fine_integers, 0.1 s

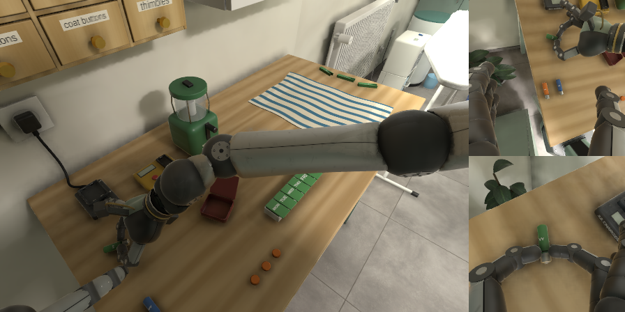R 693 205 15, 44 52 -74, 86 -49 16, 7, tips 0 -16 129, 23 92 137, 0 9 130, -23 92 137. L 558 307 176, 46 -31 -83, -30 -94 19, 126, tips 0 76 145, 23 -74 147, 0 -74 147, -23 -74 147. Camera 348 226 511, 48 -53 -70, -74 -67 0
69259,20510,1541,-23224,-14428,-10151,747,0,-1582,12902,2303,9239,13729,0,935,13037,-2303,9238,13729,55767,30738,17568,27570,-3501,7486,12610,0,7572,14487,2303,-7407,14654,0,-7407,14654,-2303,-7407,14654

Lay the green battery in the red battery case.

69147,20251,3600,-23398,-14255,-10178,0,0,-1370,12772,2303,9019,13852,0,533,12834,-2303,9019,13852,55752,30713,17583,27580,-3509,7500,12610,0,7572,14487,2303,-7407,14654,0,-7407,14654,-2303,-7407,14654
